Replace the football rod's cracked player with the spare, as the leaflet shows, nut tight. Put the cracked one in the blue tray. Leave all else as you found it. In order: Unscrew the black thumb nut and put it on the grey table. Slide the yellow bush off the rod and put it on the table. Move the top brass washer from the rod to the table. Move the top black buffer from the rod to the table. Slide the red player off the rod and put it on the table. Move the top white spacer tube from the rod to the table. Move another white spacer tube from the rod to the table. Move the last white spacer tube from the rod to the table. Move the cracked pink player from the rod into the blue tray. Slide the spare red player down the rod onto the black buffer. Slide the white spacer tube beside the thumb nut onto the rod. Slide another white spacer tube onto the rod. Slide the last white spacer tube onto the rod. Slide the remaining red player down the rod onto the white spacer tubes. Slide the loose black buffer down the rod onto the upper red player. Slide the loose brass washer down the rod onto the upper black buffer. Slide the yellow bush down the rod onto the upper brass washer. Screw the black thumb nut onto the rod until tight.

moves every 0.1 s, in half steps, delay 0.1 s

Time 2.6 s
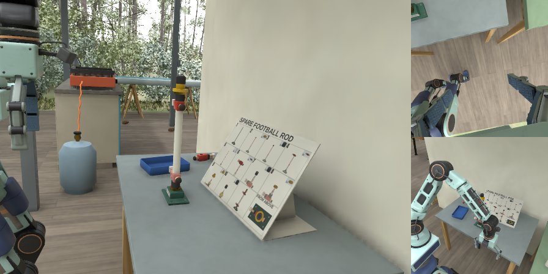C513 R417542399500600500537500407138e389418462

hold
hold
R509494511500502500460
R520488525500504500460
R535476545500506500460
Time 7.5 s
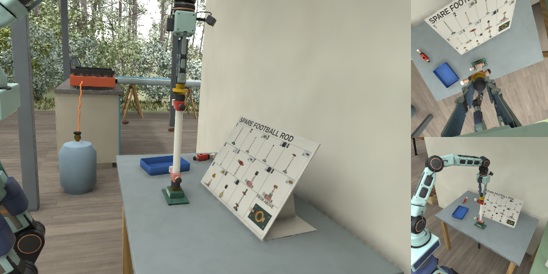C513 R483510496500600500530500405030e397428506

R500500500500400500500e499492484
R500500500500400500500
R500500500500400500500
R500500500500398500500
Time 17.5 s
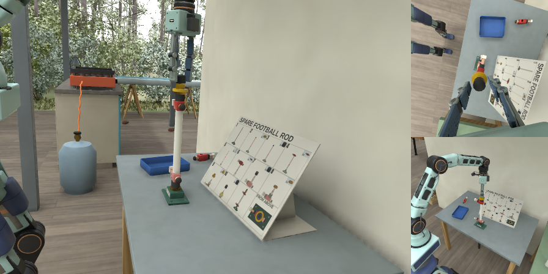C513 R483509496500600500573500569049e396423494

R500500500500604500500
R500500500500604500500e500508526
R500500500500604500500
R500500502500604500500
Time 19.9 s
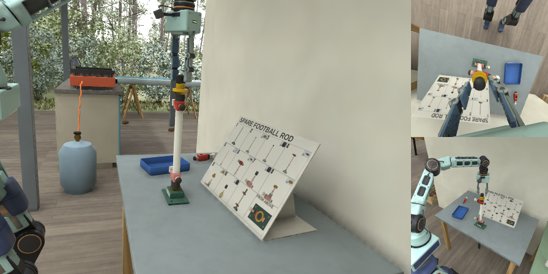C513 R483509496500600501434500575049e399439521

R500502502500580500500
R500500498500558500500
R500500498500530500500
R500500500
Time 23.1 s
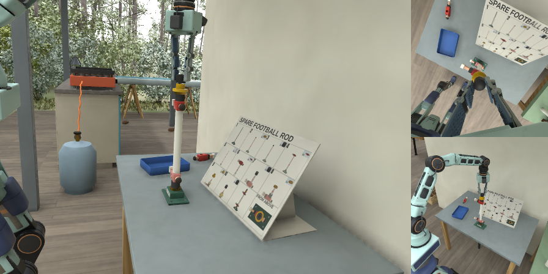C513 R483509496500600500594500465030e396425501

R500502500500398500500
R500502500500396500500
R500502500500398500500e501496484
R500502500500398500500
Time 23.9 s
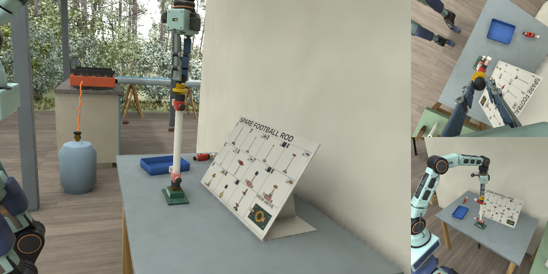C513 R483509496500600500538500593030e397423491

R500502500500470500500
hold
hold
R500500500500500500500
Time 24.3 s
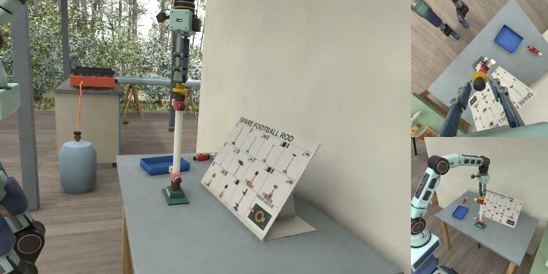C513 R483509496500600500519500598049e397423490

R500500500
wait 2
R500500500500534500500
R500500500500570500500e499504520
R500500500500590500500
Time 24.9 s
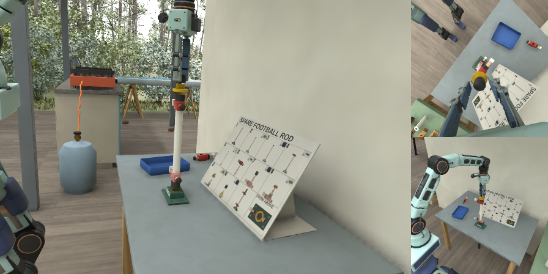C513 R483509496500600500536500593049e397423490

R500500500500598500500
R500500498500602500500
R500500500500604500500
R500500502500604500500
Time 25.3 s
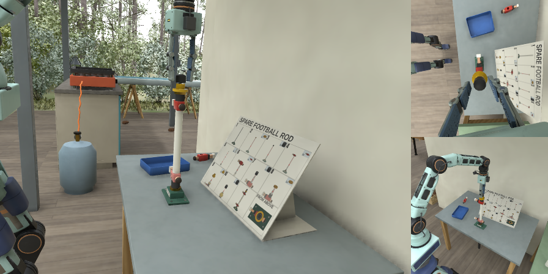C513 R483509496500600500590500544049e396423494

R500500500500604500500e502508526
R500500500500602500500
R500500502500604500500
R500500500500604502500
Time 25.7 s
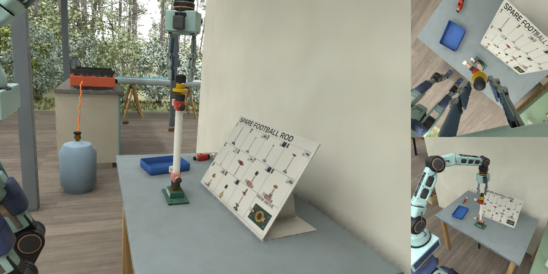C513 R483509496500600500595500468049e396425499

R500500500500604500500
R500500500500604500500e500510526
R500500500500604500500
R502500500500604500500
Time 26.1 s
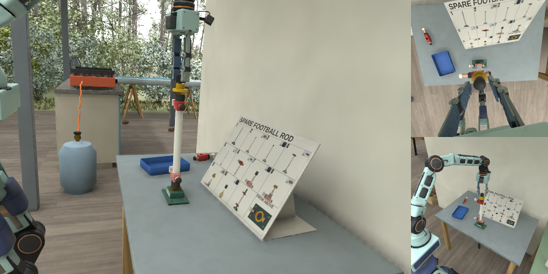C513 R483509496500600500543500410049e396427504

R500500500500604500500
R500500500500602500500e502514526
R500500500500602500500
R500500500500602500500
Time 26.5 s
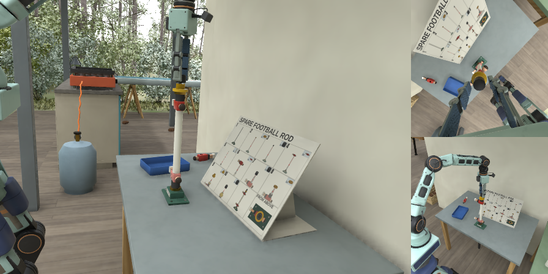C513 R483509496500600500466500406049e397429509

R500500500500604500500
R500500500500604500500
R500500500500602500500e504518524
R500500500500604500500
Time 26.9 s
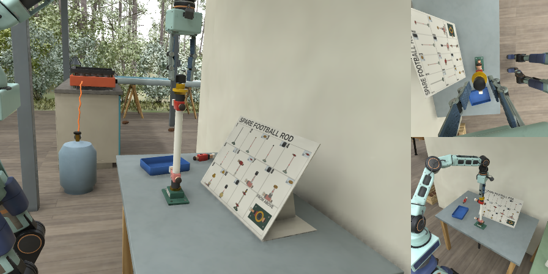C513 R483509496500600500409500458049e397432514

R500502500500604500500
R500502500500604500500e504520522
R500500500500604500500
R500500500500602500500
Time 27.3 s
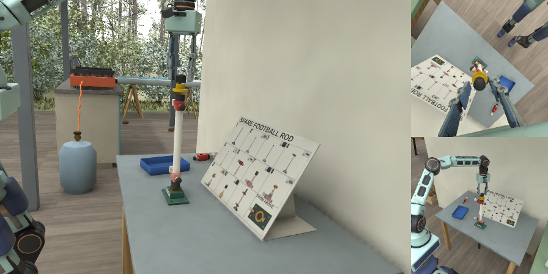C513 R483509496500600500406500535049e398436518

R500500498500604500500e505522518
R500500500500604500500
R500500502500602500470
R500500500500580500500
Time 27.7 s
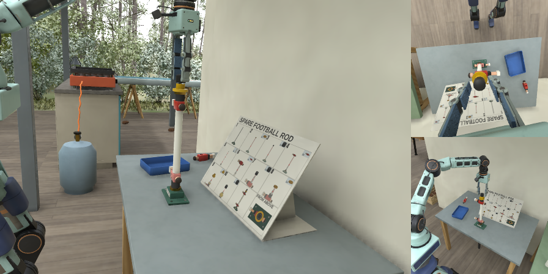C513 R483509496500600500459500591049e399441522

R500500498500556500500
R500500500500528500500
R500500500500510500500
hold
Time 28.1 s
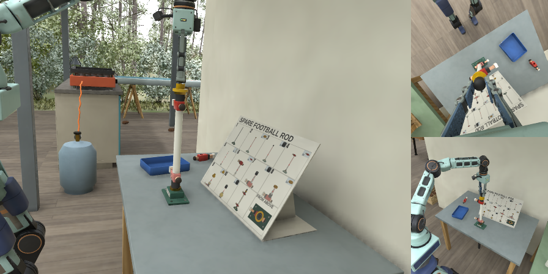C513 R483509496500600500494500600030e400443524

hold
R500500500500466500500e500498500
R500500500500430500500
R500500500500410500500
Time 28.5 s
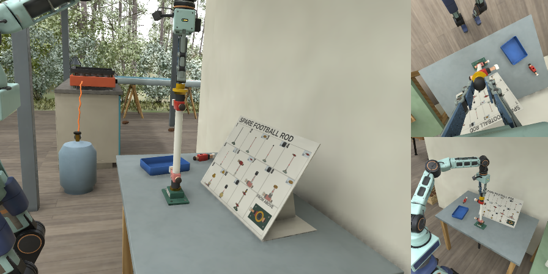C513 R483509496500600500477500597030e400443524

R500500500500400500500
R500500500500396500500e495482486
R500500500500396500500
R500500500500398500500
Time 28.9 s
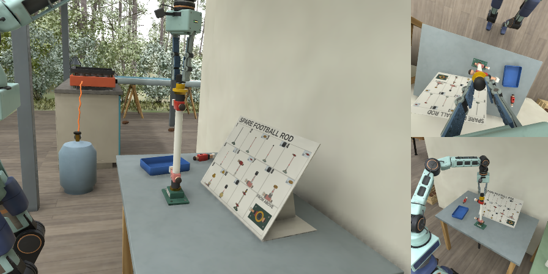C513 R483509496500600500417500555030e399439521

R500500500500396500500
R500500500500394500500e495484482
R500500500500394500500
R500500500500398500500
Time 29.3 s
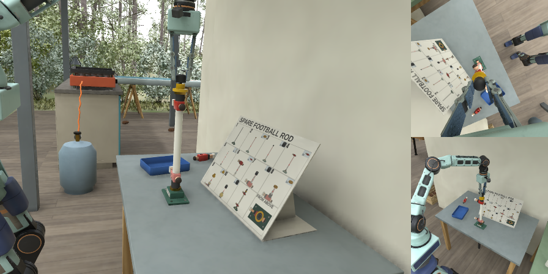C513 R483509496500600500402500479030e398434516

R500500500500398500500
R500500500500396500500e497486480
R498500500500396500500
R498502500500398500500
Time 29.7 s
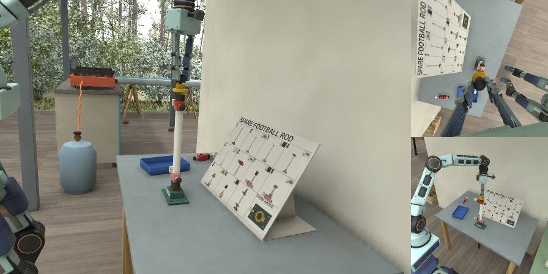C513 R483509496500600500447500415030e397431512

R498502500500398500500
R498502500500396500500e501490480
R498502500500396502500
R498502500500396502500
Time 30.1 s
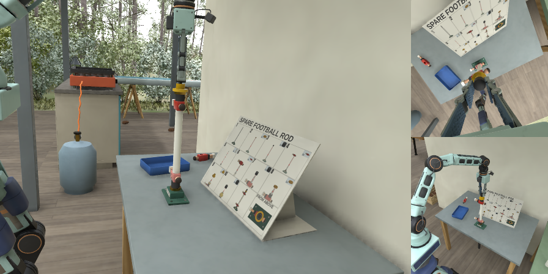C513 R483509496500600500522500403030e396428507

R498502500500398500500
R498502500500396500500
R498502500500396500500e501494484
R498502500500396500500
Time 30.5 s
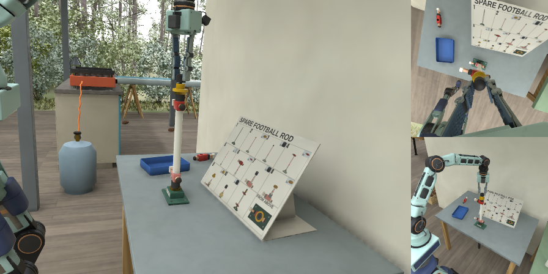C513 R483509496500600500585500447030e396426501

R500502500500396500500
R500502500500398500500
R500502500500398500500
R500502500500394500500
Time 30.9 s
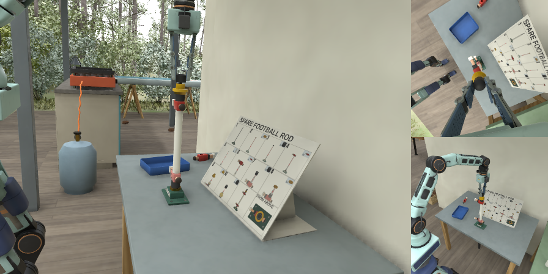C513 R483509496500600500597500523030e396424497

R500502500500396500500e501494484
R500502500500396500500
R500502500500400500500
R500502500500420500500
